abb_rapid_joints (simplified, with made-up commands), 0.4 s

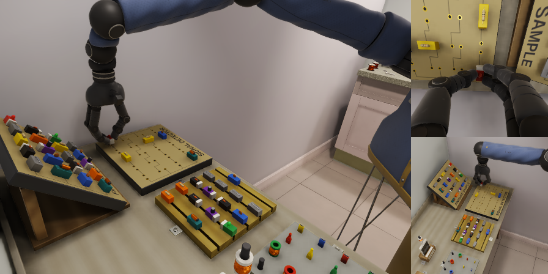R joints 109 7 -127 57 -69 33 95, 1003 -73 840, 1 1 -100, 69 72 1, 9, tips 0 -15 175, 15 16 177, -15 16 178. Torso joints 525. Base. Camera 666 664 1261, 4 -88 -47, -99 -8 7
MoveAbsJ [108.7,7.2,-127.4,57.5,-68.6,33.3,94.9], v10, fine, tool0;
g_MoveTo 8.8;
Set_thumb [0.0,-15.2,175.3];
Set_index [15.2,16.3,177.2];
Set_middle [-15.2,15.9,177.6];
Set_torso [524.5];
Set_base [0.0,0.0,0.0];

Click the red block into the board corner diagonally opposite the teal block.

MoveAbsJ [107.5,7.4,-127.1,57.7,-68.0,32.1,95.3], v40, fine, tool0;
g_MoveTo 0.0;
Set_thumb [0.0,20.8,153.2];
Set_index [15.2,-14.7,161.3];
Set_middle [-15.2,-16.1,161.6];
